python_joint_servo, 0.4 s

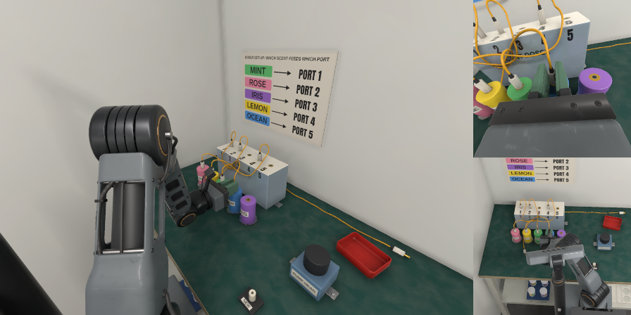R joints -53 27 131 -125 77 -18, 448 270 109, 100 1 0, 1 -100 0, 14. Torso joints 429. Base. Camera 94 -205 530, 55 69 -47, 78 -63 -2
arm.servo_j([-0.929, 0.466, 2.287, -2.187, 1.338, -0.312])
arm.gripper.move(0.014)
torso.move(0.429)
base.move(0.000, 0.000, 0.000)

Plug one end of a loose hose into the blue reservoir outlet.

arm.servo_j([-0.928, 0.467, 2.286, -2.187, 1.335, -0.313])
arm.gripper.move(0.028)
